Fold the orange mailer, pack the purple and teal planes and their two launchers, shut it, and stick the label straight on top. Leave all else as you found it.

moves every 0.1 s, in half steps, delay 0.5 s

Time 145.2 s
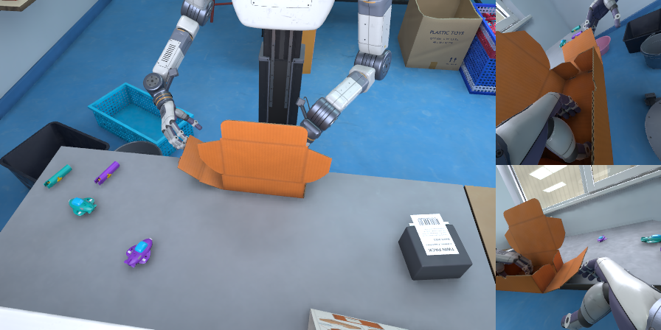C547 R452699471577556470479479405083t515497624i521595626m504596625r487596621l472597606e452641571 L523708440499600499594501533060t515490624i521415625m504415625r487413622l473411609e598660509

R513482465463462513500
R517484463463464513500
R519486460461464515500i500503500
R523486460461462515500
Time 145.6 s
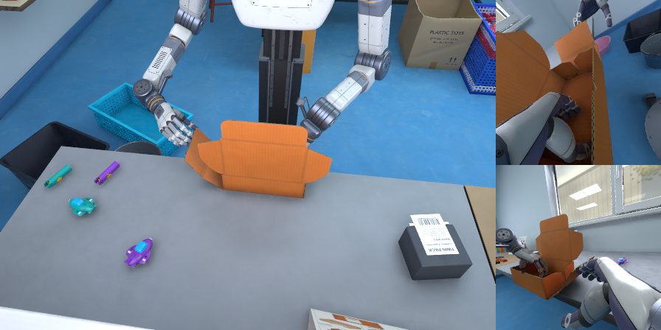C547 R453693466579557475505454411083t515497624i521595626m504596625r487596621l472597606e447646563 L523708440499600499594501533060t515490624i521415625m504415625r487413622l473411609e598660509

R523486460463462515500
R529486460463462513500
R535488459463464513500
R547488458465464513500
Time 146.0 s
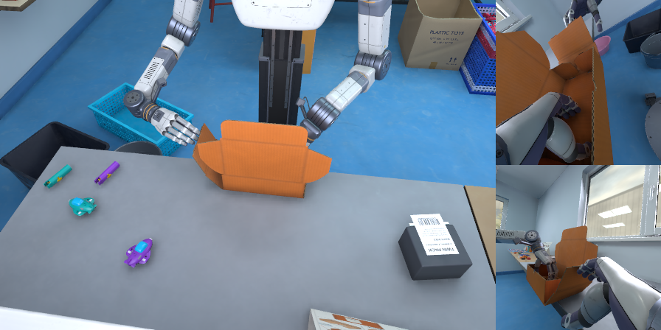C547 R455690461579558480527437427083t515497624i522595625m504596625r487596621l472597606e441650552 L523708440499600499594501533060t515490624i521415625m504415625r487413622l473411609e598660509

R557490460467468513500i499501500
R566500467479478510500
R570512477488488505500i499500500
R567526485496496504500
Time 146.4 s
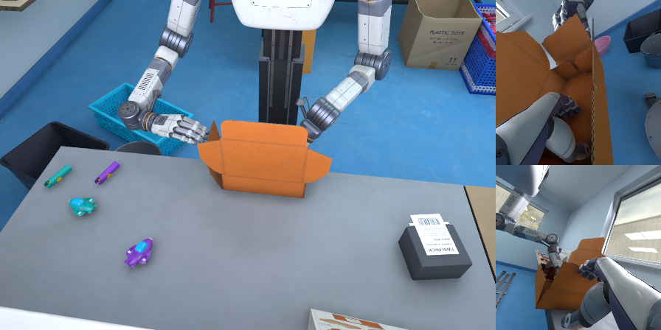C547 R459687454578561484549425455084t515497624i521596625m504596625r487596621l472597606e436654538 L523708440499600499594501533060t515490624i521415625m504415625r487413622l473411609e598660509

R561536489501500510500i500499500
R544536493504502526500i500499500
R530532494507502544500
R514524495510500553500
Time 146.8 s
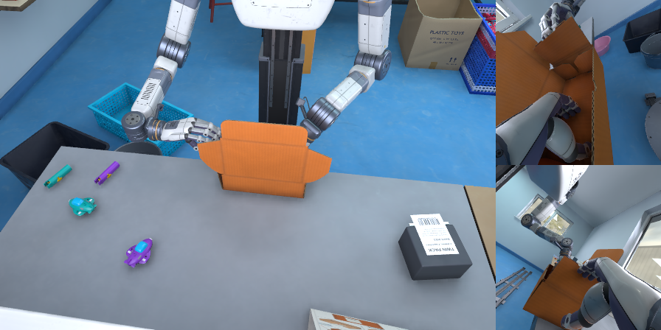C547 R470685446576564487563423488084t515497624i521598625m504596625r487596621l472597606e436656527 L523708440499600499594501533060t515490624i521415625m504415625r487413622l473411609e598660509

R508520497510500553500t500502500r500498500l500498501
R506514498507500538500t500507501i500497500m500498500
R506510498504502524500t501513501i500493501m500496500r500495500l500496502
R508508497501500514500t501523500i500487501m500492500
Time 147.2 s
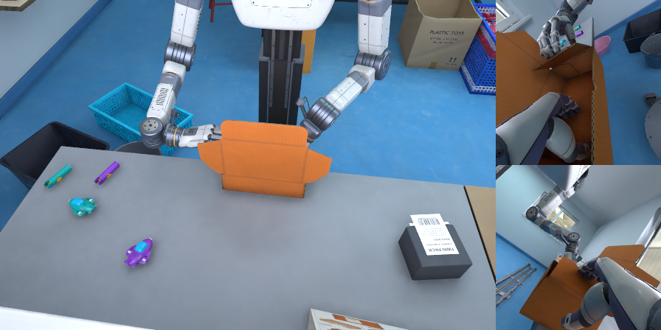C547 R482691444571569488568428490084t515497624i520597625m504596625r487596621l472597606e441658525 L523708440499600499594501533060t515490624i521415625m504415625r487413622l473411609e598660509

R510508497501500512500t501512500i500492501m500495500r500496500l500497501
R510508497503500512500t500503499i500494500m500495500r500494500l500494501
R508508495503500512500t500499499i500495499m500494500r500490500l500491501
R506510498501500514500t499492499i501497499m500495500r500496500l500497501
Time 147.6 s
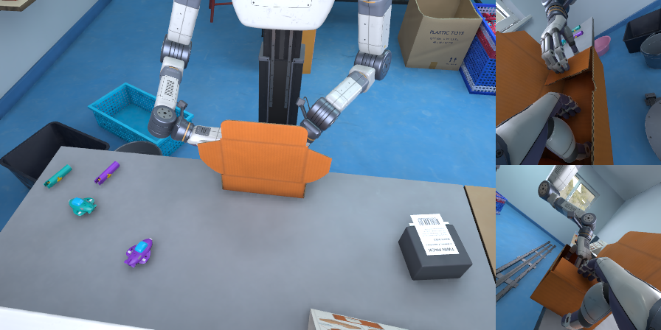C547 R483696444546589493588454486082t515500624i520596625m504597625r487595621l472596607e437657526 L523708440499600499594501533060t515490624i521415625m504415625r487413622l473411609e598660509

R504512498501500514500t499493500l500501500
R502510498
hold
R500504498500500502500
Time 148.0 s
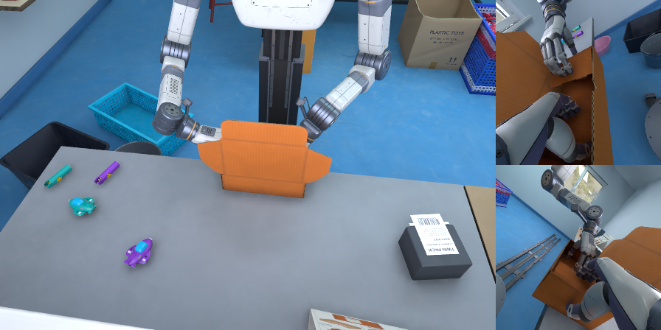C547 R484697443537593494591462485057t516516625i520587626m504590625r488589621l472590609e437657526 L523708440499600499594501533060t515490624i521415625m504415625r487413622l473411609e598660509

hold
Rm500499501
R500506500502500504500t500504500i500497500m500499500r500495500l500494500
R500512500503500510500t501508500i500495500m500498500
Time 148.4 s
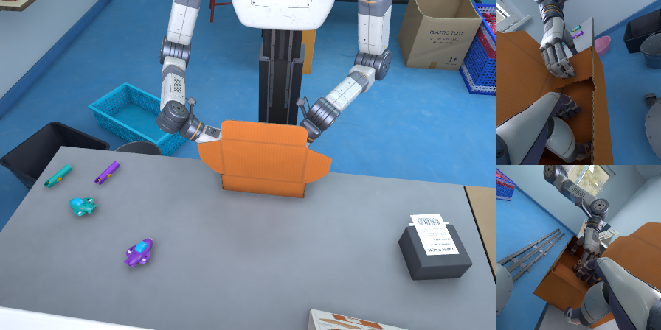C547 R485699443530595495594469485061t515509624i521585625m504585625r487585621l472587609e437657525 L523708440499600499594501533060t515490624i521415625m504415625r487413622l473411609e598660509

R500516498503500514500
R500516498503500516500t500507500i500495500m500497500r500496500l500497500
R500514500503500516500t500505499i500495500m500496500r500496500l500497500
R498514500503500514500t500505499i500495500m500496500r500496500l500496500
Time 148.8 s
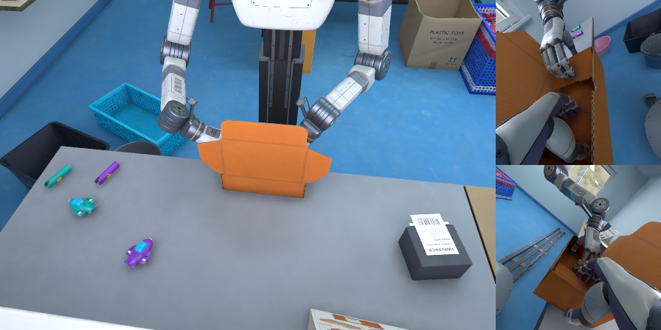C547 R485699443529595494594470485062t515509624i521585625m504585625r487585621l472588609e437657525 L523708440499600499594501533060t515490624i521415625m504415625r487413622l473411609e598660509

R498514500503500514500t500504500i500495500m500496500r500499500l500496500
R498512498503500514500t500503500i500495500m500497500l500496500
R498510498501500514500t500503500i500495500m500497500r500499500l500497500
R498510498501500512500t500503500i500495500m500497500l500497500
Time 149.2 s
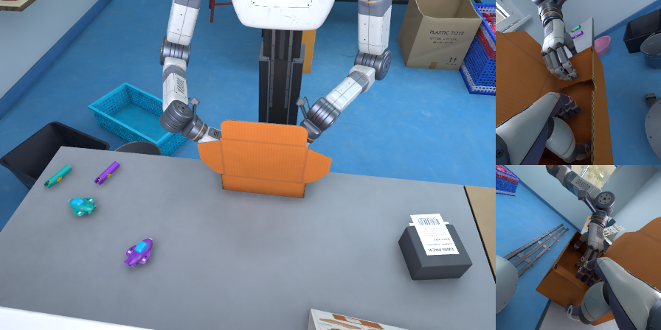C547 R485701443522597496596477485051t516516624i521581625m504583625r488580621l472581609e437657524 L523708440499600499594501533060t515490624i521415625m504415625r487413622l473411609e598660509

R498510498503500512500t500503500i500495500m500497500l500497500
R496508498503500514500t500503500m500497500l500497500
R498502498503500516500t500503500i499495500m500497500l500497500
R496492500504500522500t500503500m500497500l500497500
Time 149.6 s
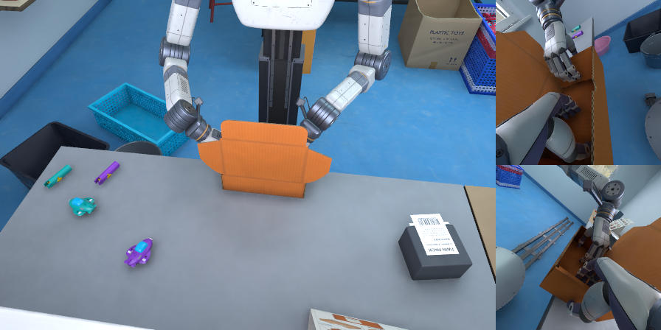C547 R484703443513599498598486484041t516522624i521577625m504578625r487577621l473576609e436657523 L523708440499600499594501533060t515490624i521415625m504415625r487413622l473411609e598660509

R498488498504500520500t500503499i500495499m500497499l500497500
R498490498t500503499i500494499m500497499l500497500
R498494498500500504500t500503499
Rm500498500
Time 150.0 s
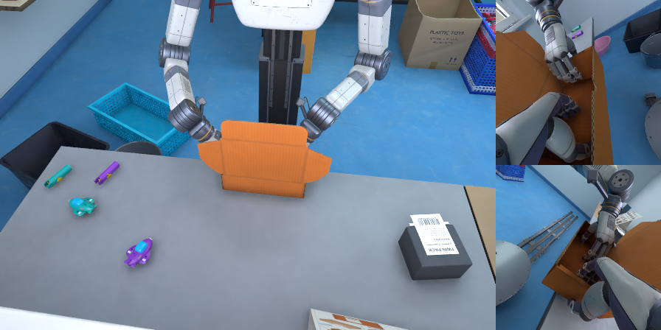C547 R483705443505600499599495484034t516525624i521573625m504575625r488576621l473572609e436657522 L523708440499600499594501533060t515490624i521415625m504415625r487413622l473411609e598660509

R496500500499500492500
R492502501496500474500
R488502501493500460500t500501500i500495499m500498500l500499500
R486502501492500452500t500502500
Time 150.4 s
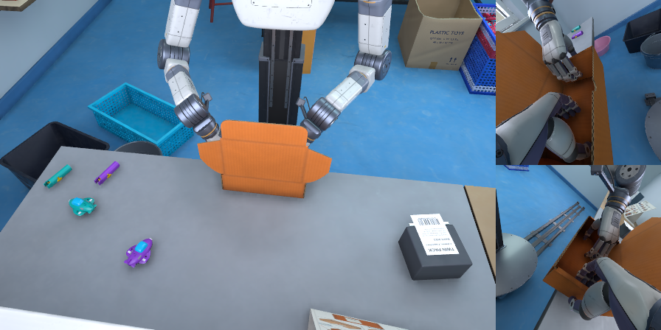C547 R483703443494600501599506484028t516529623i521571625m504572625r488576621l473569609e436657520 L523708440499600499594501533060t515490624i521415625m504415625r487413622l473411609e598660509

R488502501492500452500t500503500i500494499m500497500r500499500
R490504501493500454500t500505499i500494499l500499500
R492502499493500460500t500505499i500493499m500497499
R494502498496500470500t500506498i500492498m500496499r500499500l500499500
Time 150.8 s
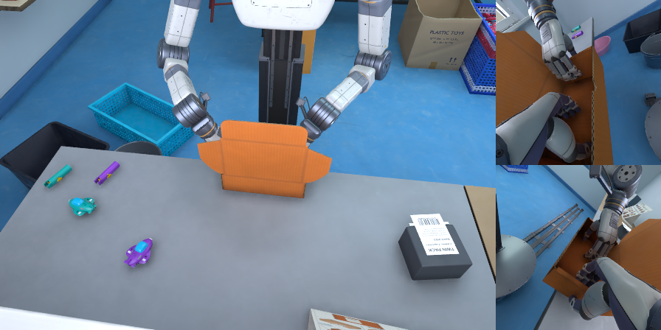C547 R482703444499600500599501484025t516530623i521570625m504571625r488576621l473568609e435656521 L523708440499600499594501533060t515490624i521415625m504415625r487413622l473411609e598660509

R494502498496500480500t500507498
Rt500508498i499491498r500498500
R498500498500502494500t501509498m500496499
Rt501510497i499490498r500498500
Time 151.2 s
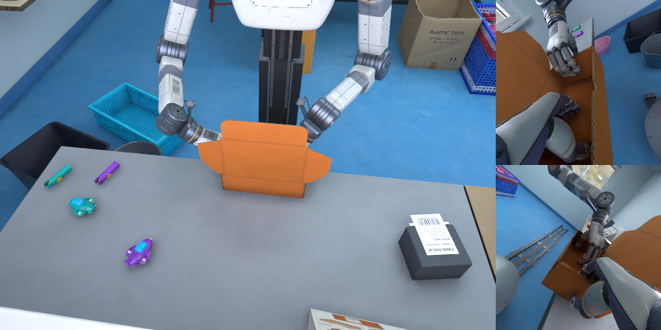C547 R482703444526597496595474485021t516533623i521568625m504569625r488575621l473567609e434656525 L523708440499600499594501533060t515490624i521415625m504415625r487413622l473411609e598660509

R500500498503502510500t501511496i500489497m500495498r500498500
R504498496504500530500t501513496i500488497m500494498r500498500e494498498
R508498495508500548500
R508498497508502556500t501515495i499487496r500498500l500497500
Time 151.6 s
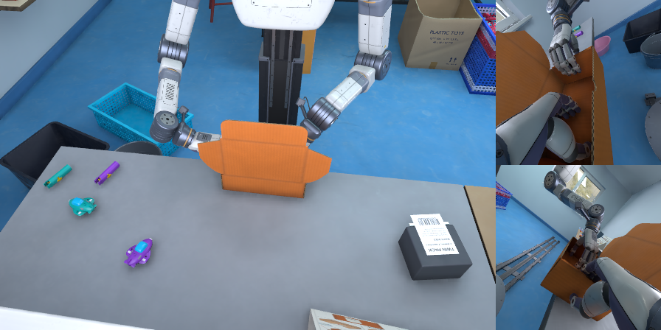C547 R481703444542590493589457487019t516534622i521567625m504568625r488574621l472569609e435656526 L523708440499600499594501533060t515490624i521415625m504415625r487413622l473411609e598660509

R506504498508502552500t502517494i499487496m500494499r500498500
R504514496505502542500t502519493i499487496r500498500
R500524496504500530500t502520492i500486496r500498500l500498500
R496530498t502522492r500497500
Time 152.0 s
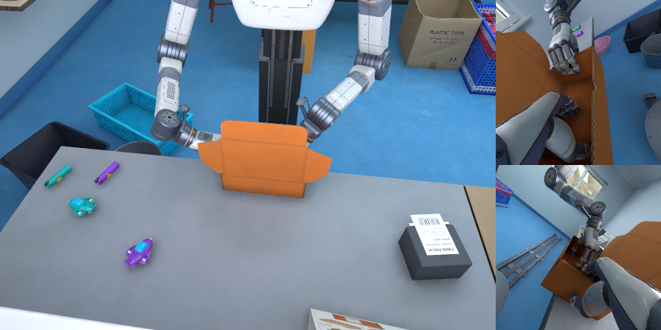C547 R481703444535593495592464486018t516534622i521567625m504568625r488571621l473568609e435656525 L523708440499600499594501533060t515490624i521415625m504415625r487413622l473411609e598660509

R494532498t502522491i500485496m501493498
R492532501t502524490r500497499l500498500
hold
Rt502526489i499484495m500492498r500497499
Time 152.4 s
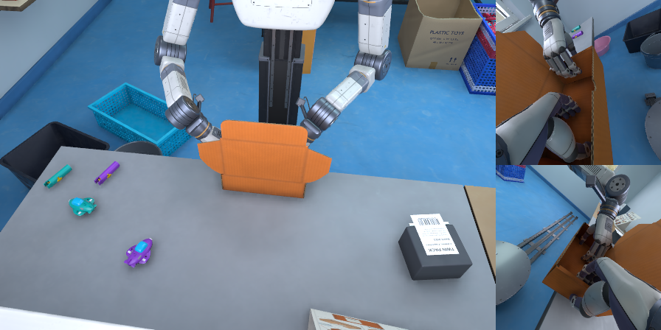C547 R482703444504600499599496484018t516533623i521566625m504566624r488569621l473565609e433656522 L523708440499600499594501533060t515490624i521415625m504414625r487413622l473411609e598660509

hold
hold
R494530500t501522492i499486497m500494499r500499500
R498526500504500506500t500518494i499489498m500495499
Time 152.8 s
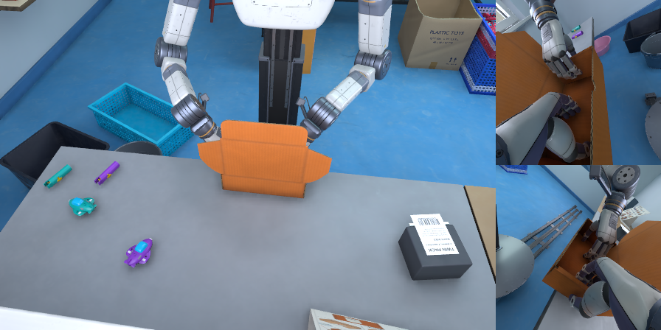C547 R483703443498600498599501484018t517533623i522565625m504566624r488566621l473563609e434656520 L523708440499600499594501533059t515489624i521414625m504414625r487413622l473411609e598660509

R498514500505502508500t500515495i499490498m500496499
R500502500505502510500t500517494i499489497m500495499
R500500498t502526489i499484495m500492498r500498500
Rt502527489i500483495
R498502498500500502500t503528488r500497499l500499500
R498502498500500500500
R494504500499498484500e501498514
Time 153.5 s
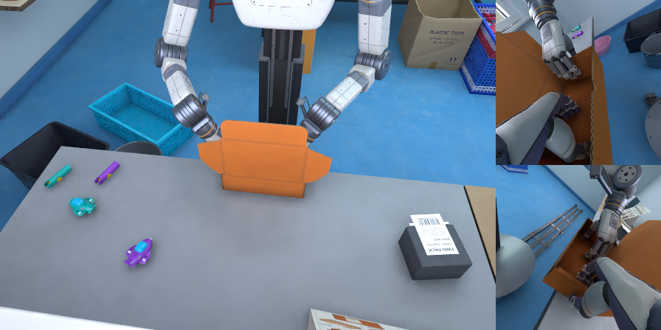C547 R483703443497600499599502485019t517532623i521565625m504566624r487566621l473562609e434656520 L523708440499600499594501533060t515489624i521415625m504414625r487413622l473411609e598660509

R488504501496500468500
R486504501493500456500
R488504501493500454500t502526489i498482494m501491497
R490504501493500454500
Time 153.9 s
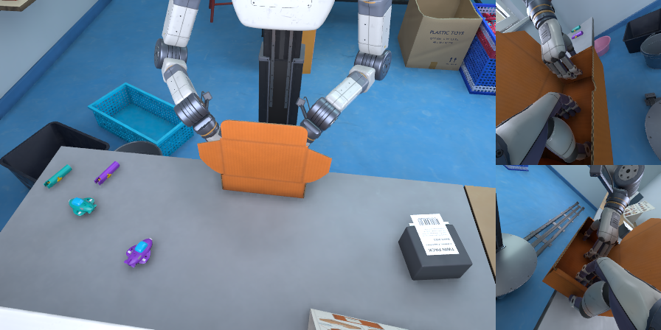C547 R483703443494600500599506484018t516532623i522565625m504566625r487565621l473562609e434656519 L523708440499600499594501533060t515490624i521415625m504415625r487413622l473411609e598660509

R494502500495500458500t502522491r501497500l500496499
R498502500495502466500
R502502498496502474500t502520492i500488496m500495499l501494498
R502500498497502484500t502521491r500498500
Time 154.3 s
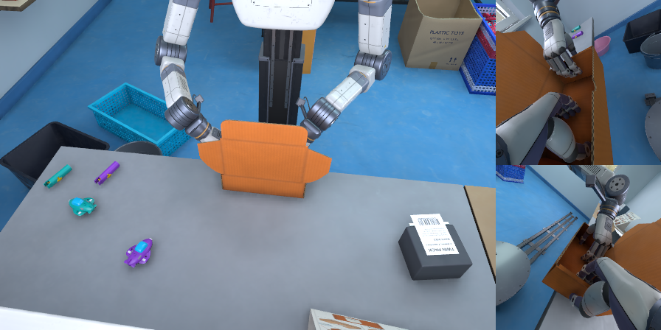C547 R482703444511599498598489485015t517535623i522565625m504566625r487565621l473563610e433655523 L523708440499600499594501533060t515490624i521415625m504415625r487413622l473411609e598660509

Rm500496499l501493499
Rl501494499
R502500498500504498500r500498500
R506500498503504516500
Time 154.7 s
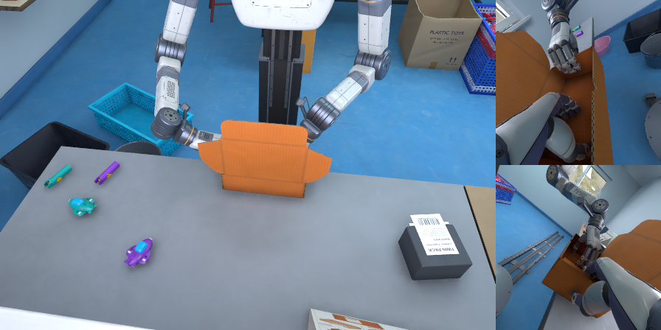C547 R481703444535594495593465486005t516540621i520559624m505560623r488563621l472564610e433655525 L523708440499600499594501533060t515490624i521415625m504415625r487413622l473411609e598660509

R510498497507504536500t502519492i500490496m500498498l500498500
R512498497508502550500t501513495i500493497m500499499l500498500e493498490
R514500497508502552500t500508498i500496499m500499500l500498500
R512506495505502546500t500503499i500498499m500499500r500499500l500499500
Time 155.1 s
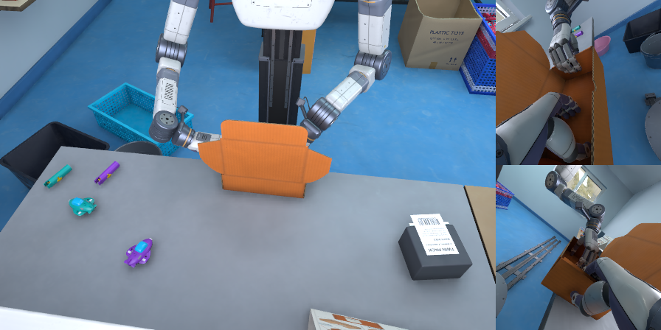C547 R481703444541591494590458487005t516539622i520558624m505559624r488561621l473565609e434655525 L523708440499600499594501533060t515490624i521415625m504415625r487413622l473411609e598660509

R508514497505502536500t500501499i499500500r500501500l500501500
R504522498504502520500t500501499i499500500r500501500
R502524498t499499501i501501501m499502502r499497501l499497500
R502516498500500502500t500512497i501495498m500499500
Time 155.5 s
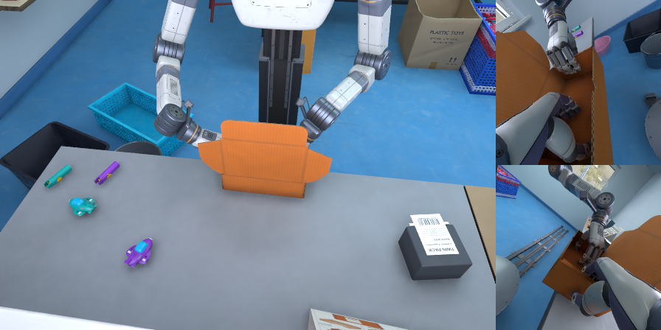C547 R481703444526596496595474486005t516539622i520558624m505559623r488560621l473563609e432655524 L523708440499600499594501533060t515490624i521415625m504415625r487413622l473411609e598659509

R500508500t502524491i500489496m500495499
Rt503527488i499487495m500494497r501495498
Rt503526488i499487495m500494498r501493497l500499500
Ri500486495l500498500
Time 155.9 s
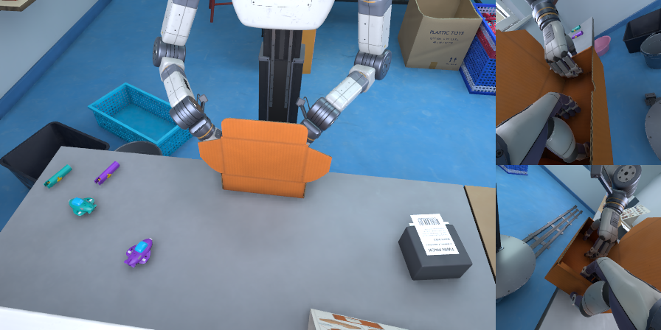C547 R481705444497600500599503484007t516537622i520559624m505559624r488560621l473563609e433655520 L523708440499600499594501533060t515490624i521415625m504415625r487413622l473411609e598659509

R500502498r501494498
hold
Rm500494497l501498500
hold
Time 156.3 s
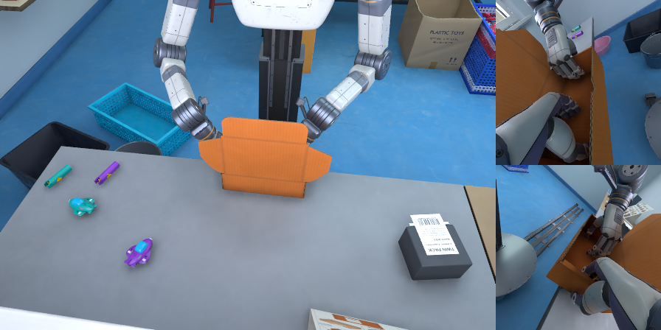C547 R481707444497600500599503484004t516539623i520558624m504558624r487558622l472559609e433655520 L523708440499600499594501533060t515490624i521415625m504415625r487413622l473411609e598659509

hold
R499502492 L504512496
R497502482 L503508486
R495502464 L500508468
R492502448 L496508448
R489502431 L493508432i500499500
R486502421t503526487l499499500 L490508421
R483502413e518500424 L489508413
